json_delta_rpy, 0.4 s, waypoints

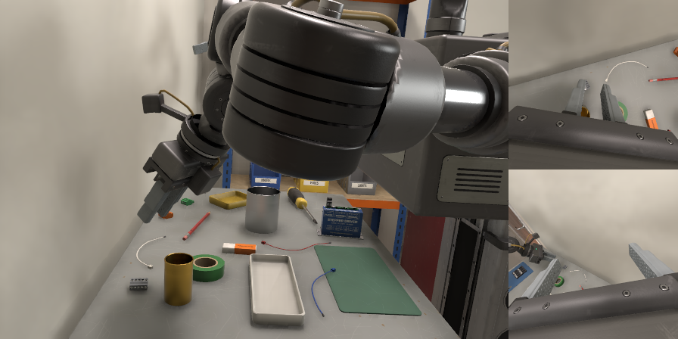R 473 -210 369, 72 63 -29, 66 -75 -1, 110. L 522 196 122, 50 -26 -82, -48 -87 -2, 26. Camera 408 795 325, -4 -97 -22, -100 3 6

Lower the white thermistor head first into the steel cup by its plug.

{"right": {"position": {"x": 1.9, "y": -10.3, "z": -0.6}, "rotation": {"roll": 0.0, "pitch": 0.1, "yaw": -1.8}}, "left": {"position": {"x": -7.2, "y": -47.5, "z": -48.6}, "rotation": {"roll": 1.4, "pitch": 4.1, "yaw": 1.1}}}
